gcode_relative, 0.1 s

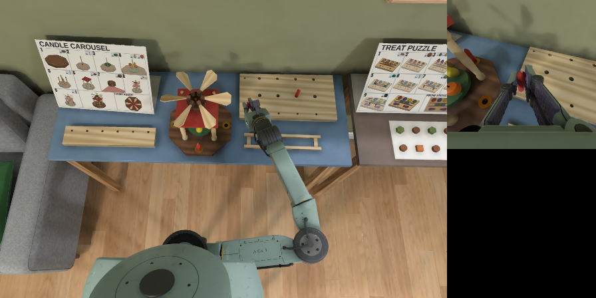R 794 -191 121, 78 25 -57, 31 -95 1, 12. Base. Camera 215 -109 1236, 33 1 -94, 2 -100 0

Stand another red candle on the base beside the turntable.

G91 G1 X-9.4 Y16.1 Z-5.3 A0.3 B-0.3 C0.6 S7.5
